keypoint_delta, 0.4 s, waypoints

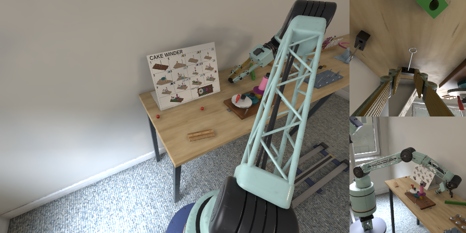R 412 566 898, -72 66 -22, 29 0 -96, 38. Base. Camera 608, 0 73 68, 100 0 0

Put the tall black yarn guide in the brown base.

R478461485551545496551545518 B500500500
